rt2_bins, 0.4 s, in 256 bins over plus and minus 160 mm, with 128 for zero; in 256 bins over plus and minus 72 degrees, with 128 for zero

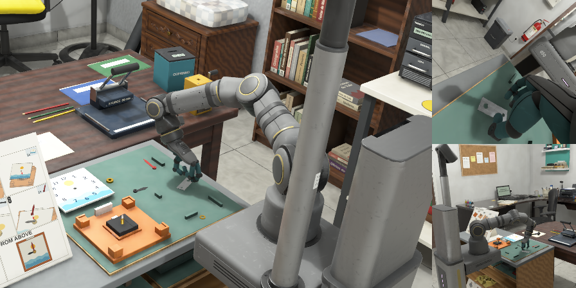R 465 -50 27, 0 0 -100, -99 -11 0, 19, tips 14 17 90, 14 62 92, 6 36 62. Base. Camera -593 960 974, 60 -63 -49, -68 -73 10

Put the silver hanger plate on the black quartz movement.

0 128 128 128 128 127 128 193 128 128 128 128 128 128 128 128 128 128 128 128
